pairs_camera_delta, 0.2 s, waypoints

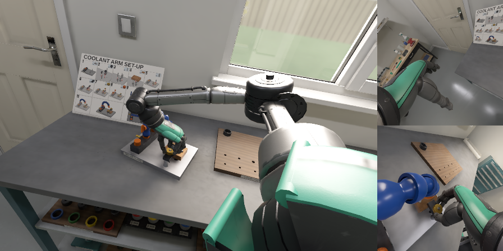R -65 88 607, -14 84 53, 98 4 19, 20, tips 13 27 124, 24 63 125, 6 62 126, -10 41 57, -22 41 52. L -353 -166 161, -14 83 53, 79 42 -45, 96, tips 15 12 123, 21 -106 124, 4 -106 125, -13 -107 122, -28 -104 102. Base. Head -53 26. Camera 487, 14 -83 -53

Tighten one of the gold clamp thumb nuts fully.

R: position x=+0 y=-1 z=+0 rotation rx=+0.5 ry=-2.9 rz=-1.9 grip=+2 thumb thumb_x=+0 thumb_y=+0 thumb_z=+0 index index_x=+0 index_y=+2 index_z=+0 middle middle_x=+0 middle_y=+2 middle_z=+0 ring ring_x=+0 ring_y=+0 ring_z=+1 little little_x=+1 little_y=-1 little_z=+0 | L: position x=+0 y=+0 z=+0 | base forward=+0 left=+0 turn_left=+0.0
